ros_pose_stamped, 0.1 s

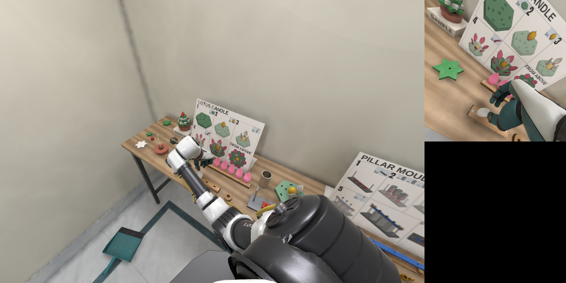R 468 -350 98, -4 13 -99, 24 -96 -13, 17, tips 15 31 124, 24 63 125, 7 63 125, -10 40 66, -22 39 60. Base. Head -42 42. Camera 54 -60 728, 55 -49 -67, -66 -75 0
pose: {position: {x: 0.4684, y: -0.3500, z: 0.0980}, orientation: {x: -0.990, y: -0.124, z: 0.010, w: 0.066}}
gripper: {position: 0.0172}
thumb: {thumb_x: 0.0149, thumb_y: 0.0307, thumb_z: 0.1243}
index: {index_x: 0.0238, index_y: 0.0629, index_z: 0.1251}
middle: {middle_x: 0.0066, middle_y: 0.0628, middle_z: 0.1253}
ring: {ring_x: -0.0097, ring_y: 0.0399, ring_z: 0.0657}
little: {little_x: -0.0217, little_y: 0.0392, little_z: 0.0597}
base: {forward: 0.0000, left: 0.0000, turn_left: 0.000}
head: {pan: -0.725, tilt: 0.738}

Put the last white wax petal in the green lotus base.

pose: {position: {x: 0.4677, y: -0.3465, z: 0.0754}, orientation: {x: -0.990, y: -0.124, z: 0.008, w: 0.065}}
gripper: {position: 0.0170}
thumb: {thumb_x: 0.0149, thumb_y: 0.0305, thumb_z: 0.1243}
ring: {ring_x: -0.0097, ring_y: 0.0399, ring_z: 0.0656}
little: {little_x: -0.0214, little_y: 0.0392, little_z: 0.0590}
base: {forward: 0.0001, left: 0.0001, turn_left: 0.000}
head: {pan: -0.722, tilt: 0.738}
